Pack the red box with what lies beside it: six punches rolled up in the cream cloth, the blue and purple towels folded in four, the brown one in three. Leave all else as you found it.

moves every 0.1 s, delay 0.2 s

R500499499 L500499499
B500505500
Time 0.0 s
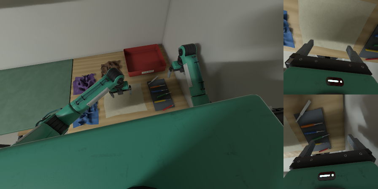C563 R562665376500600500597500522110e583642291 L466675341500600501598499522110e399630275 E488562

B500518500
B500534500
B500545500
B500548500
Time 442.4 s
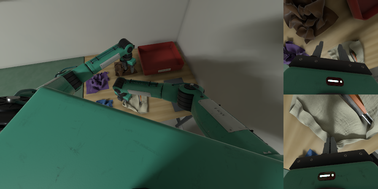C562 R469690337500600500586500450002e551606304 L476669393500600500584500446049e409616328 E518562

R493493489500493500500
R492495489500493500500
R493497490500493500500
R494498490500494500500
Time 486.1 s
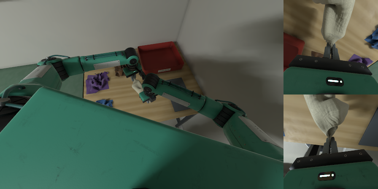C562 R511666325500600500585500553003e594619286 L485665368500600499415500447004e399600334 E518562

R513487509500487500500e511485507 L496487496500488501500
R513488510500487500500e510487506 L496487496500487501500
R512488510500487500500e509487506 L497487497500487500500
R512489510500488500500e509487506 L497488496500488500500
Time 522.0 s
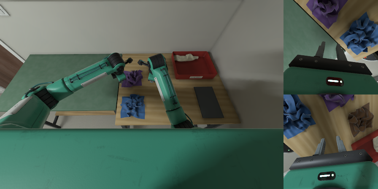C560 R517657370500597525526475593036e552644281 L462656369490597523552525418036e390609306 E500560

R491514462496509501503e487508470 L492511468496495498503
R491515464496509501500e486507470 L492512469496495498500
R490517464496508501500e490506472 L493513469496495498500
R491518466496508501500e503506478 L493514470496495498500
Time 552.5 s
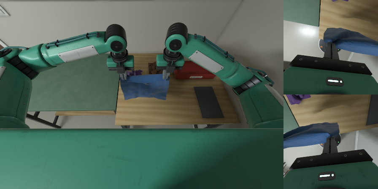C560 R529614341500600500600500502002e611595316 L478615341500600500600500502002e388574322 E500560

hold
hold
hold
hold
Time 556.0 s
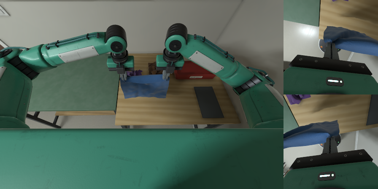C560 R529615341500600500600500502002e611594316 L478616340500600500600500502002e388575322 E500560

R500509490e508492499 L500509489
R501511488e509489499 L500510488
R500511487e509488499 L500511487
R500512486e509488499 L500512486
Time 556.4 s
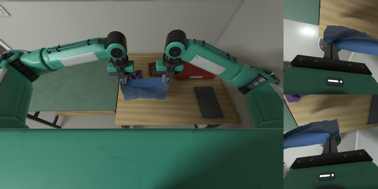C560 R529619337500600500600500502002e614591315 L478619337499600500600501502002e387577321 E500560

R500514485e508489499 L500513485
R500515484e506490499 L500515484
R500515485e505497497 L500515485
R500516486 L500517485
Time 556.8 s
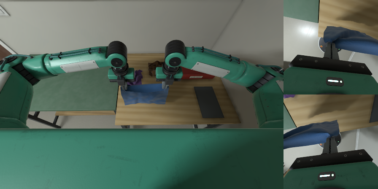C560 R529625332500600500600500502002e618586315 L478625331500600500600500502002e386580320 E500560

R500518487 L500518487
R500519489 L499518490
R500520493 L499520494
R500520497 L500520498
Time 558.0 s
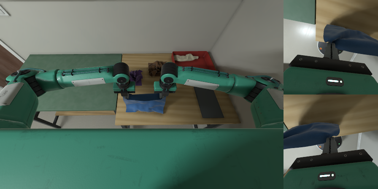C560 R529650333500600500600500502002e619595310 L477650333500600499600500502002e386592315 E500560

R500514519 L499514518
R500514518 L499514518
R500515518 L499515517
R500515517 L499514517
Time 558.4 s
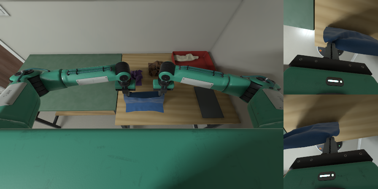C560 R529656340500600500600500502002e617597310 L477656340500600500600500502002e388593315 E500560

R500515517 L499515517
R500514517 L500515517
R500515518 L500515517
R500515519 L499515518
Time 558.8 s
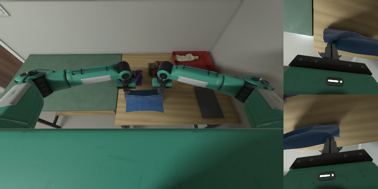C560 R529664349500600500600500502002e614599311 L477664348500600499600500502002e390595316 E500560

R500515520 L499516519
R500515520 L499515520
R500515519 L499515519e512502505
R500515518 L499515518
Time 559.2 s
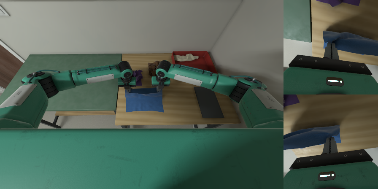C560 R529671357500600500600500502002e610601313 L477671357500600499600500502002e394597317 E500560

R501516515 L499516515
R501517511 L499517511
R500517506 L499517505
R500517501 L499518500
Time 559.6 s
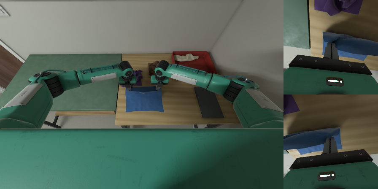C560 R529678365500600500600500502002e605603314 L477678364500600499600500502002e399599318 E500560

R501518496 L499518494
R501518491 L499517491
R500516487 L499516487
R501515485 L500515484
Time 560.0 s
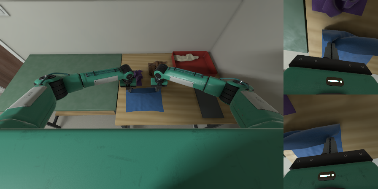C560 R529685365500600500600500502002e603606313 L477685365500600500600500502002e401603317 E500560

R501512483 L500512483
R501510482 L499510482e498504497
R501507482 L499507482
R501505483 L499504483
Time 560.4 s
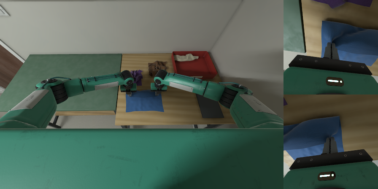C560 R529692359500600500600500502002e604610310 L477692358500600500600500502002e401606314 E500560

R501502484 L499502484
R500499486e503499498 L500499485
R501497487e503497500 L500497487
R501496489 L500496489
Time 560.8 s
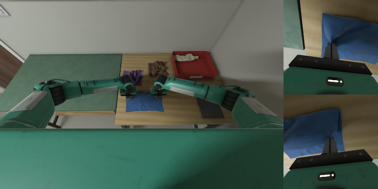C560 R529694352500600501600500502002e606612307 L477694352500600500600500502002e398607313 E500560

R501497493 L499497493
hold
hold
L499499499
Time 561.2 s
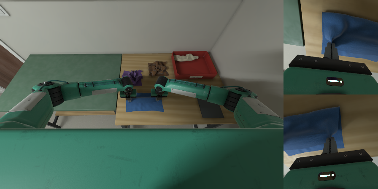C560 R529693349500600500600500502002e608611307 L477693348500600500600500502002e397608312 E500560

R501499498
R501499495 L500500496
R501500493 L501500492
R502501490 L501501489
R502501487 L501501487
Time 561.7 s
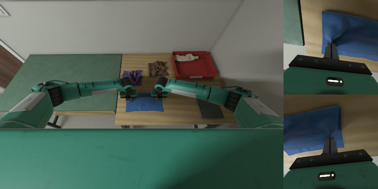C560 R529693348500600500600500502002e608611306 L477693347500600500600500502002e397608311 E500560

R502502485 L501502485
R502503485 L501503485
R502504485 L502503484
R503504485 L502503485
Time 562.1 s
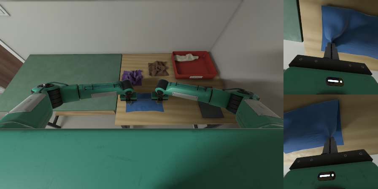C560 R530694343500600500600500502002e610612304 L478694342500600500600500502002e396609310 E500560

R502504485 L502504486
R502504487 L501505487
R502504490 L501505489
R501504492 L501504492
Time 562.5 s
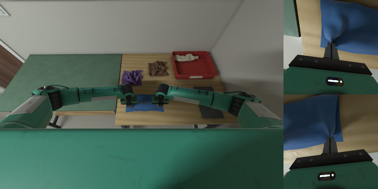C560 R531696337500600500600500502002e612613302 L479696336500600500600500502002e395611308 E500560

R501503495 L500502496e502499502
hold
hold
hold
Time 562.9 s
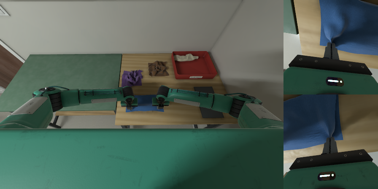C560 R531698335500600500600500502002e613614300 L479698334500600500600500502002e395612307 E500560

R500498499500500499510 L500499498500500501510
R500498498500500499517 L500498498500500501517
L500498498
R500499498500500500511 L500499498500500500511
hold
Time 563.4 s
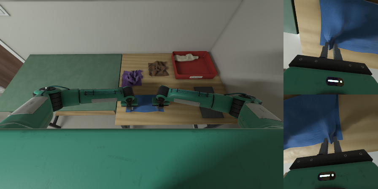C560 R531698334500600500600500502018e613614300 L479698334499600499600501502017e395612308 E500560

R500499499500500500510 L500499499500500499510
hold
R500499499500500500510 L500499499501500500510
hold
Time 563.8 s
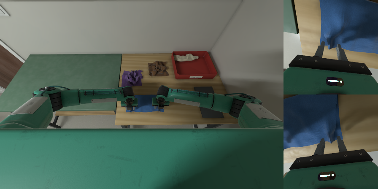C560 R531698334500600500600500502040e613614300 L479697333500600499600500502040e395612307 E500560

R500498499 L500498499
R499494499 L500493499
R499488499 L499488499
R500483499 L500484499
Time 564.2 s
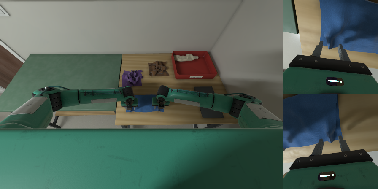C560 R531698334500600500600500502050e613614300 L479697333500600500600500502050e395612307 E500560

R500481499e504491505 L500481499
R500482499 L500482499
R499485499 L500485500
R500492499 L500492499
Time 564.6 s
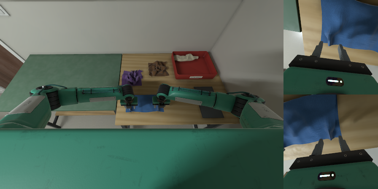C560 R531692334500600500600500502050e614612301 L479691333500600500600500502050e393610308 E500560

R500496499
hold
L500499499
R501500499 L500498499
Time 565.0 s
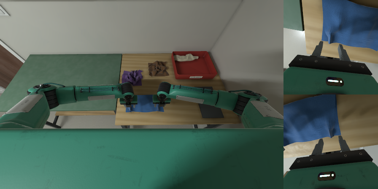C560 R531688334500600500600500502050e615610302 L479688333500600500600500502050e393608309 E500560

R504503499 L499496499
R508505499500500500497 L498493498
R510508498 L497491497
R509510498 L496489497
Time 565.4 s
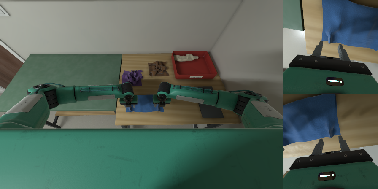C560 R532688334500600500600500502050e616610301 L479687333500600500600500502050e392608309 E500560

R507511498 L494488497
R506512499 L493488497
R504512499 L492488496
R503511499 L491487495500500500497e491491501
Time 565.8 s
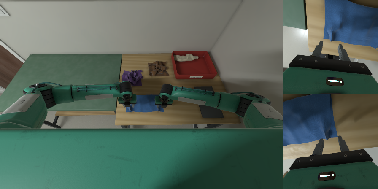C560 R535692334500600500600500502047e618611299 L478683332500600500600500502050e390606308 E500560

R502509499 L490487494
R502507499 L489487493
R503506499 L487487493
R503506499 L486488493
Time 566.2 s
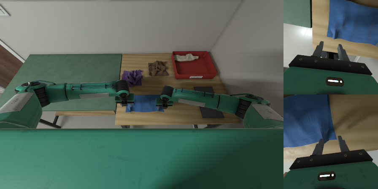C560 R537697334500600500600500502047e618612298 L474678331500600500600500502047e385603308 E500560

R504507499 L486489492
R503507499 L486489491
R503507500 L484490491
R504506499e500499501 L483490491500500500497
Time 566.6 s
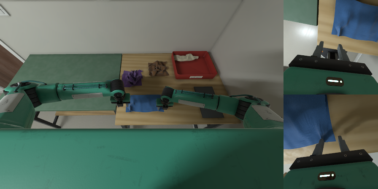C560 R539700334500600500600500502047e618613297 L468672328500600500600500502047e379600305 E500560

R507505498 L484491491500501500497
R507501500 L484491491
R508499500 L484492490
R508498499 L483492490
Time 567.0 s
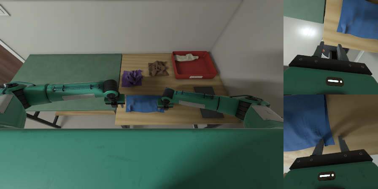C560 R540703334500600500600500502047e618613297 L461668324500600501600500501044e373596301 E500560

R504494499 L483493490
R500490501501500500497 L484494491
R497487505501500500497 L485494491e488489491
R495486508 L485494492
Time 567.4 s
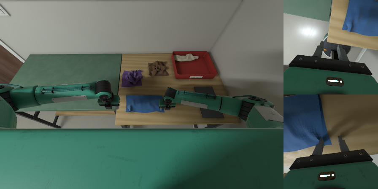C560 R543702334500600500600500502047e620612296 L454665321500600501600500501044e366593296 E500560

R491487511 L485495492
R488490513 L486496492
R486494515 L487496492
R486498515 L488496492500500500497
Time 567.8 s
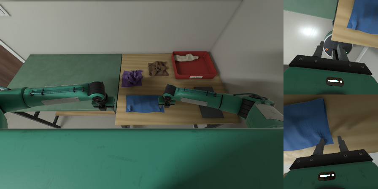C560 R541697337500600501600500502044e619611298 L448664317500600500600500501044e360589291 E500560

R487501514 L489497493
R489503512 L491497494
R491505510 L492497495
R494506507 L493497495
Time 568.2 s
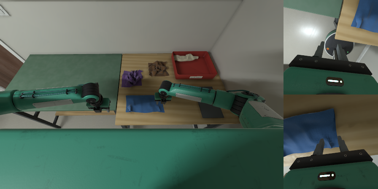C560 R536696343500600500600500502044e613612303 L443662315500600500600500501041e356586286 E500560

R497504503
hold
hold
hold
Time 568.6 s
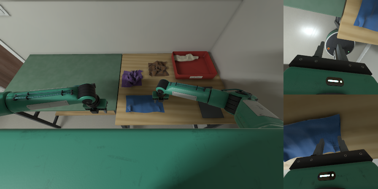C560 R532699347501600501600499502044e609613304 L439661313500600500600500501041e354585283 E500560

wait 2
R500503498
R500507498
R500510498
R500509498e496502502
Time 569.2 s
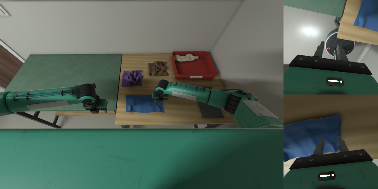C560 R532699347500600501600500502044e609613304 L439661313500600500600500501041e354585283 E500560

R500505498
hold
hold
hold
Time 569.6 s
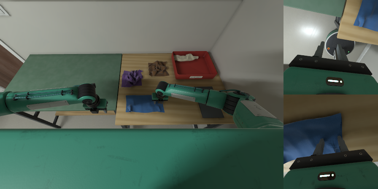C560 R532703347500600501600500502044e608614304 L439661313500600500600500501041e354585283 E500560

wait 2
R500501500
R500503500
R501503499
R501503499
R501503499
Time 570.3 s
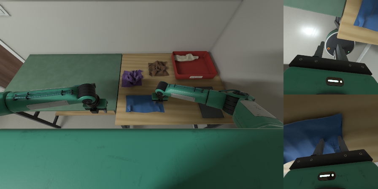C560 R532703347500600501600500502044e608614304 L439661313500600500600500501041e354585283 E500560

R501503499500501500492
hold
hold
hold
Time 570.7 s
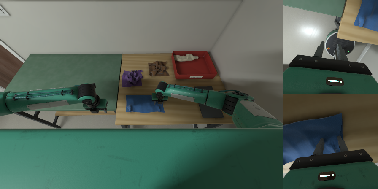C560 R532704347501600501600499501043e607615304 L439661313500600500600500501041e354585284 E500560

R501502499500500500492
hold
hold
hold
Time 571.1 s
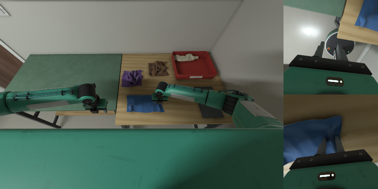C560 R532704347501600501600499501029e607615304 L440661313500600500600500501041e354585284 E500560

R501502498500500501492
hold
hold
hold
R501503499500500500493
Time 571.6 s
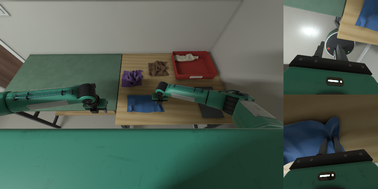C560 R532704347500600501600500501021e608615304 L439661313500600500600500501041e354585284 E500560

hold
hold
R500502499
R500502499500500500494
hold
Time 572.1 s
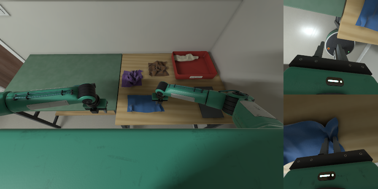C560 R532704347500600501600500501015e607615304 L439661313500600500600500501041e354585284 E500560

R501502498
R501502498500500500497
hold
hold
